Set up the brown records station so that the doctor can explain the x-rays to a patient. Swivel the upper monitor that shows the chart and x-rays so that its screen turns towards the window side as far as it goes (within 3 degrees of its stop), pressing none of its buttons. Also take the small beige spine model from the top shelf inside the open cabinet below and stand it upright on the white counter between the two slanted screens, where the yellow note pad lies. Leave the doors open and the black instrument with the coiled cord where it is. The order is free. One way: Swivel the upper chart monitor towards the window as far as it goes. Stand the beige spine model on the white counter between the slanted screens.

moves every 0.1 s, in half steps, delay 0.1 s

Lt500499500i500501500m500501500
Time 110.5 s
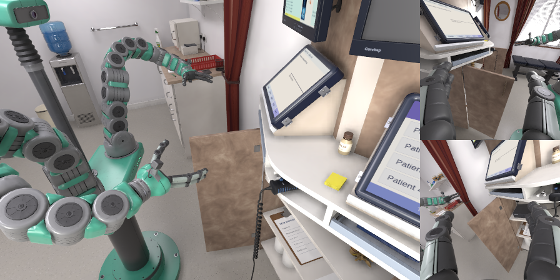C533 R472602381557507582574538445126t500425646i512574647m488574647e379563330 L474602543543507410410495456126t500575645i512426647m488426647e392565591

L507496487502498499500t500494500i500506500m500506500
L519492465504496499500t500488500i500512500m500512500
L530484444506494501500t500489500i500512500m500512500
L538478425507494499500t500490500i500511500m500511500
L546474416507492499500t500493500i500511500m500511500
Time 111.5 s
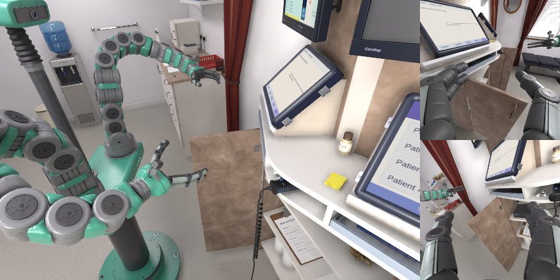C533 R472602381557507582574538445126t500425646i512574647m488574647e379563330 L492592511552515416415499447082t500554646i512455647m488455647e398555572

L551460412506488501500t500491500i500512500m500512500e526466432
L554460413503488500500t500491500i500505500m500505500e527468434
L552456414502490499500t500491500i500505500m500505500e529472437
L552456417503488500500t500491500e528472435
L553452415503488500500t500500499i500502499m500502499
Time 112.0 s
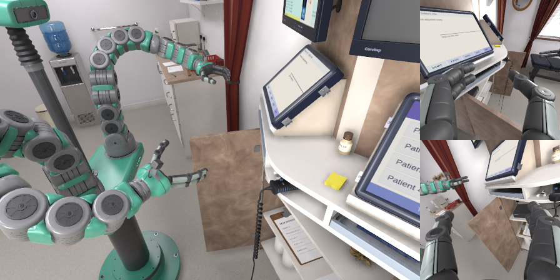C533 R472602381557507582574538445126t500425646i512574647m488574647e379563330 L504583491558518421419501441058t500541646i512466647m488466647e405546555

L553452415500488500500t500492498i500509498m500509498
L553450418500488500500t500497500i500501500m500501500
L551448419500488500500t500495500
L553446421499488498500t500495500i500502500m500502500
L555446421499488498500t500498500i500498500m500498500
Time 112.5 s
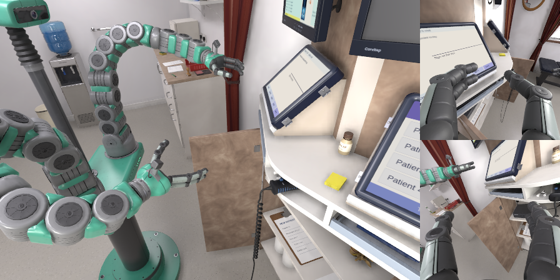C533 R472602381557507582574538444126t500425646i512574647m488574647e379563330 L519569468566521428426501433046t500534645i512470647m488470647e413538536

L554444423499488498500
L554442423499488498500
L555442424496486498500
L556440426496486498500
L552438427496486498500
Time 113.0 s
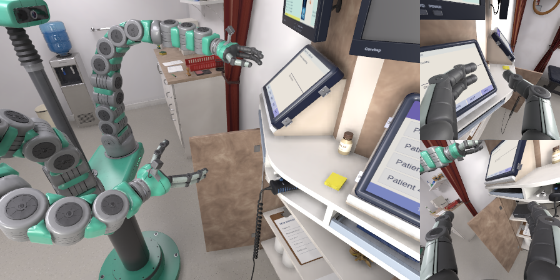C533 R472602381557507582574538444126t500425646i512574647m488574647e379563330 L533555448573520434433501426046t500532645i512469646m488469646e421532512

L552438429498486497500
L550444434496486495500
L544450443495486496500
L536458452495486496500
L531472461498486497500
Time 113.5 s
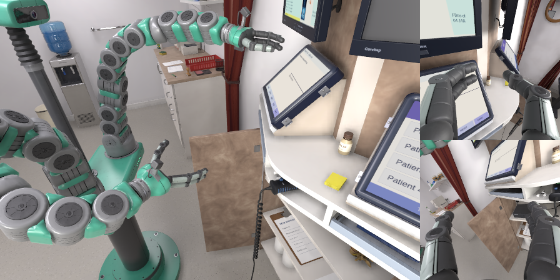C533 R472602381557507582574538444126t500425646i512574647m488574647e379563330 L545540432580518443442500418046t500532645i512469646m488469646e428532489

L520484474499490498500
hold
L502500496499498498500
hold
L502500499
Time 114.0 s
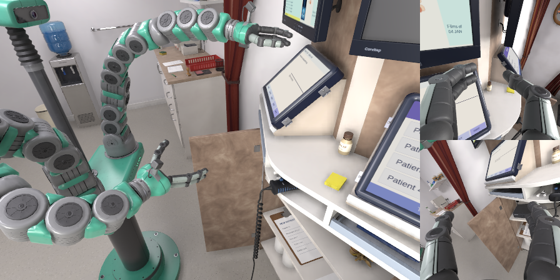C533 R472602381557507582574538445126t500425646i512574647m488574647e379563330 L549537427584517448447500415046t500532645i512469646m488469646e430535481

L515500496
L533502487
L548504483
L554502478
L552500479
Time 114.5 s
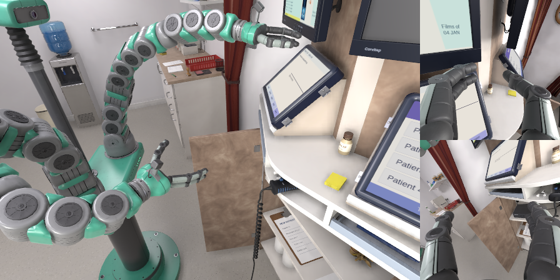C533 R472602381558507581574538444126t500425646i512574647m488574647e379563330 L556538425584518449448500415046t500532645i512469646m488469646e437539480

L548502480
L543500484
L545500486
L541500488
L537504489i500495502
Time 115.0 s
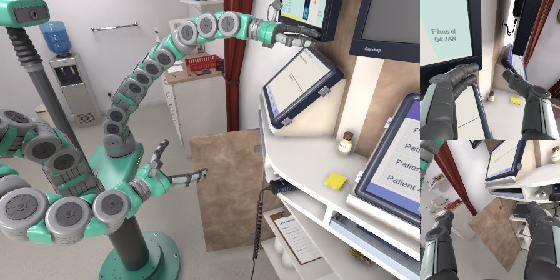C533 R472602381558507581574538444126t500425646i512574647m488574647e379563330 L567537420584517449448500415044t500532645i512473645m488469646e455549481

L531498491i500494502
L527500492500502500500i500492502
L522504496
L512506499i500492501
Li500491502
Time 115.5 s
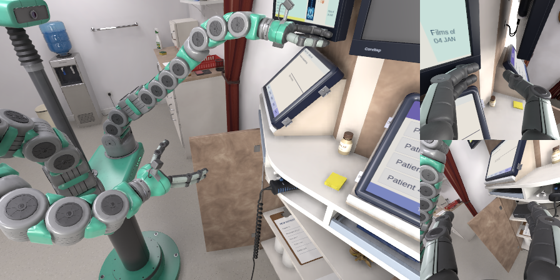C533 R472602381557507582574538444126t500425646i512574647m488574647e379563330 L573537418584517448447500415044t500532645i512473646m488469646e468561477

Li500489502
L504504502
R505506496t500506500i500494500m500494500 L496500501i500488502e491488507
R513514490496502498500t500512500i500489500m500489500 L485502507i500487502e465460520
R520520487493504498500t500511500i500489500m500489500 L476502511i500487502
